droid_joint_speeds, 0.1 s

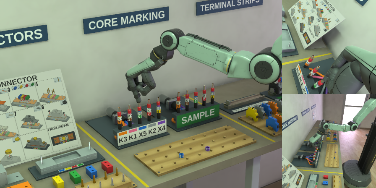R joints -16 32 72 6 -66 -9, 748 232 154, 1 1 -100, 91 42 1, 0, tips 27 52 97, 24 55 148, 8 52 90, -14 48 80. Torso joints 761. Base. Camera -477 1261 804, 71 -60 -37, -65 -76 -3

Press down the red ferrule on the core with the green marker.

[0.04, -0.04, 0.30, 0.01, -0.25, -0.01, 1.00, 0.000, 0.000, 0.000, 0.000, 0.000, 0.000, 0.000, 0.000, 0.000, 0.000, 0.000, 0.000, 0.002, 0.000, 0.000, 0.00]
